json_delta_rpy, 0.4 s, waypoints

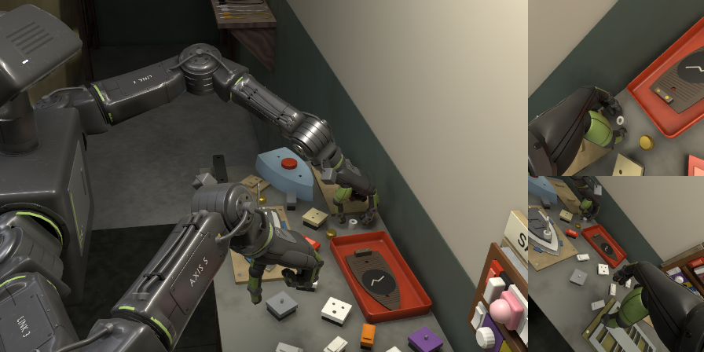R 418 -226 153, 0 0 -100, 94 34 0, 68, tips 15 5 125, 24 88 126, 6 88 126, -10 40 66, -21 39 59. L 644 85 28, 0 0 -100, -100 7 0, 31, tips 15 -24 124, 24 -70 126, 6 -70 125, -10 -40 66, -21 -39 60. Base. Camera 271 -856 782, 15 82 -55, 99 -16 3

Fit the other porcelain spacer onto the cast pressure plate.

{"right": {"position": {"x": 0.0, "y": 0.1, "z": 0.0}, "thumb": {"thumb_x": 0.0, "thumb_y": -0.5, "thumb_z": 0.0}, "index": {"index_x": 0.1, "index_y": 0.2, "index_z": -0.1}, "middle": {"middle_x": 0.0, "middle_y": 0.9, "middle_z": 0.0}, "ring": {"ring_x": 0.0, "ring_y": 0.0, "ring_z": -0.1}, "little": {"little_x": 0.5, "little_y": 0.1, "little_z": 0.1}}, "left": {"position": {"x": 0.4, "y": -0.2, "z": -11.6}, "rotation": {"roll": -0.1, "pitch": 0.2, "yaw": -0.2}, "thumb": {"thumb_x": -0.1, "thumb_y": 0.4, "thumb_z": 0.1}, "index": {"index_x": 0.4, "index_y": -0.5, "index_z": -0.3}, "middle": {"middle_x": 0.0, "middle_y": 0.1, "middle_z": 0.0}, "ring": {"ring_x": -0.1, "ring_y": 0.3, "ring_z": -0.7}, "little": {"little_x": 0.6, "little_y": 0.0, "little_z": -0.7}}, "base": {"forward": -0.1, "left": 0.1, "turn_left": 0.0}}
